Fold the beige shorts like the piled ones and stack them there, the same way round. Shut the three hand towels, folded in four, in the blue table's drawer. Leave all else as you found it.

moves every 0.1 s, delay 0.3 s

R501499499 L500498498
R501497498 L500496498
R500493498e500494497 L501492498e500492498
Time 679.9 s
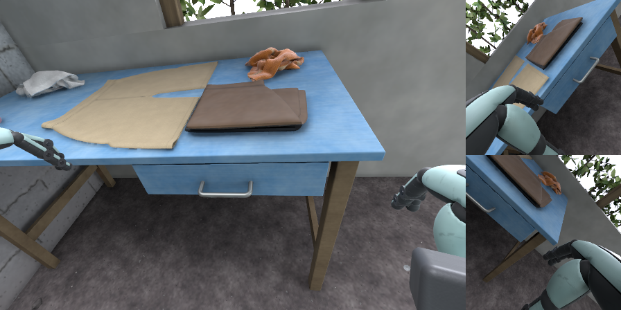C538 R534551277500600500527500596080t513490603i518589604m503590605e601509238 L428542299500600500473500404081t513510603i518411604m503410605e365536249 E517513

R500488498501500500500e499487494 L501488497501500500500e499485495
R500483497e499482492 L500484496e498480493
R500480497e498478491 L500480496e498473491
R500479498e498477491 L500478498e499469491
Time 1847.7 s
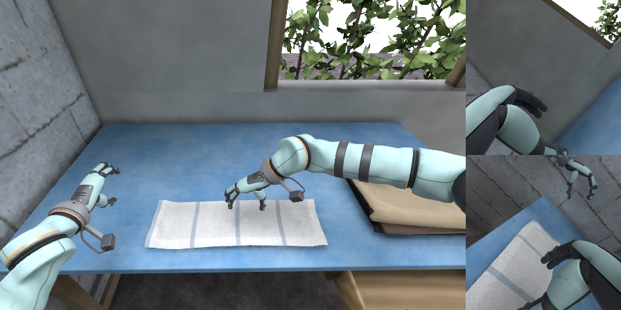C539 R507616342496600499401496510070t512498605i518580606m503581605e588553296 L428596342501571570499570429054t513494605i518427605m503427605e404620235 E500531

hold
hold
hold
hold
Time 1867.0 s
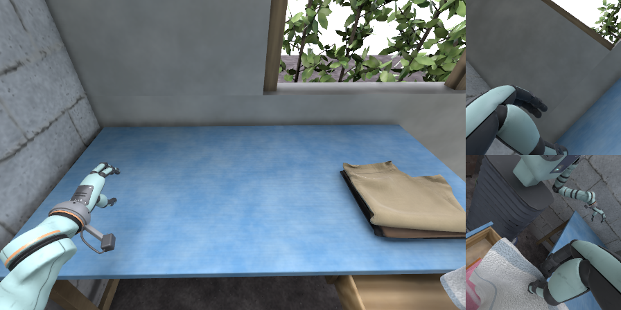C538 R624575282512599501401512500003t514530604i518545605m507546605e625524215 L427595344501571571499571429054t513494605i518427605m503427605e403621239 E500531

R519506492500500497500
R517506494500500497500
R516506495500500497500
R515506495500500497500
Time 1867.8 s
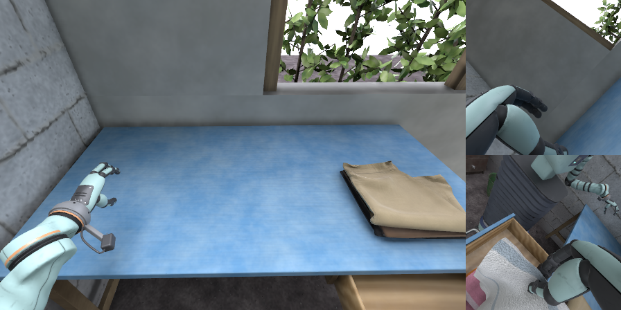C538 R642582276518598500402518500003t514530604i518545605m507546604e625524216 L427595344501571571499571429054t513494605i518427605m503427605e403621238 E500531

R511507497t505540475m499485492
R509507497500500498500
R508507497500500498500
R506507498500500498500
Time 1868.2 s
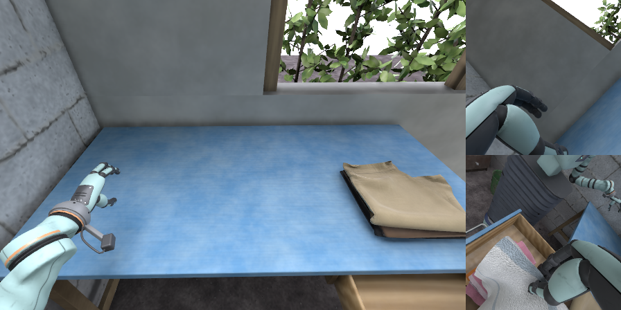C538 R649586275521598500402521500003t514529604i518545605m504546605e625524218 L427595344501571571499571429054t513494605i518427605m503427605e403621238 E500531

R504505499500500498500
R502503499
hold
hold
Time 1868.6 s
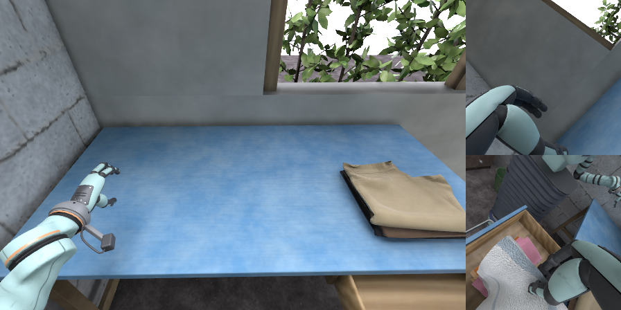C538 R653590274523597500403523500003t514529604i518545605m504546605e626525220 L427595344501571571499571429054t513494605i518427605m503427605e403621238 E500531

hold
hold
hold
hold
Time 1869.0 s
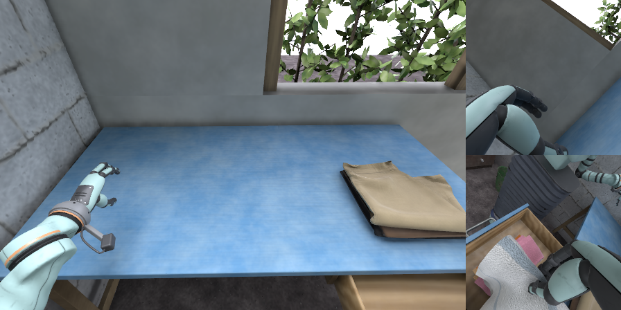C538 R653591274524597500403524500003t514529604i518545605m504546605e626525220 L427595344501571571499571429054t513494605i518427605m503427605e403621238 E500531

R498497500
hold
hold
hold
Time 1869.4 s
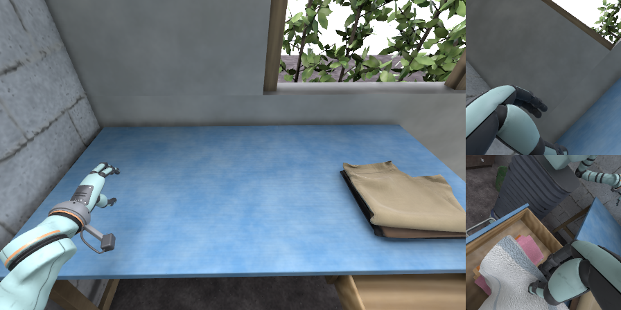C538 R653591274524597500403524500003t514529604i518545605m504546605e626525220 L427595344501571571499571429054t513494605i518427605m503427605e403621238 E500531

E498501
E484507
E456518
E422531
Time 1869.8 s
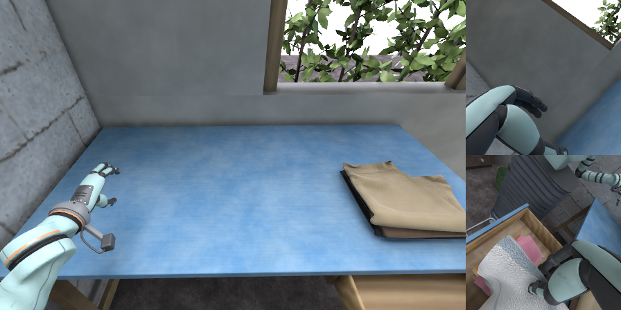C538 R653591275524597500403524500003t514529604i518545605m504546605e626525220 L427595344501571571499571429054t513494605i518427605m503427605e403621238 E500531

E394542
E381547
E386546
E407537
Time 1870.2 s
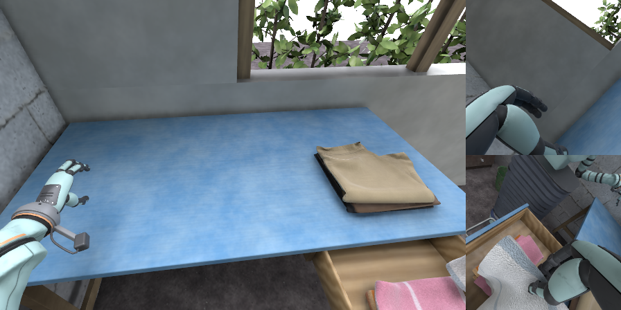C543 R640589308523597505405524479003t514529604i518545605m504546605e624523249 L404594327486571569514571431054t513494605i518427605m503427605e403619219 E488536

R500498498 E441523
hold
hold
hold
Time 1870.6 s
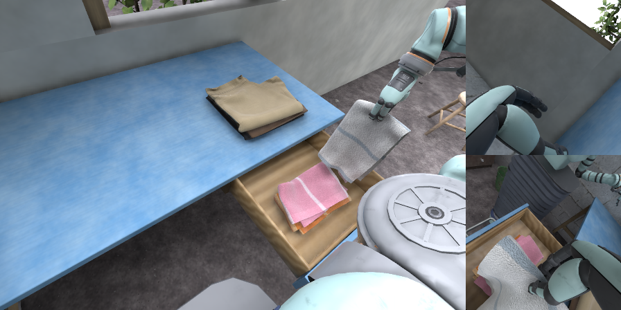C552 R588587366519597515425524439003t514529604i518545605m504546605e601520307 L369591278456571556544571445054t513494605i518427605m503427605e417616181 E461547

hold
hold
hold
hold
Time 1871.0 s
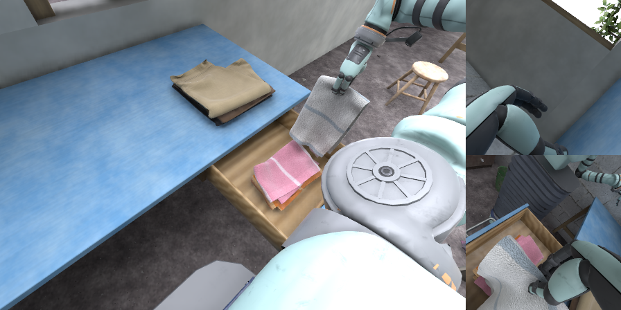C553 R579586372518597516429524434003t514529604i518545605m504546605e596520314 L367591270453571553547571447054t513494605i518427605m503427605e420616176 E457549

R500500497
R501503495501500500500
R502506493e504503496
R502508491501500499500
R501509491
R500508492
R499508492
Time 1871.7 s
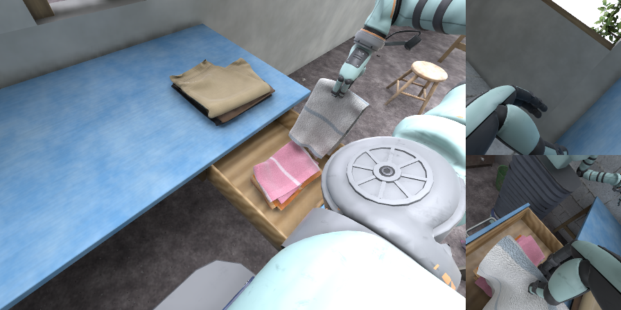C553 R580589371518597517429524434003t514529604i518545605m504546605e598521312 L367591270453571553547571447054t513494605i518427605m503427605e420616176 E457549

R498509492501500499500
R497508493
R496508492501500499500
R496508492502500499500
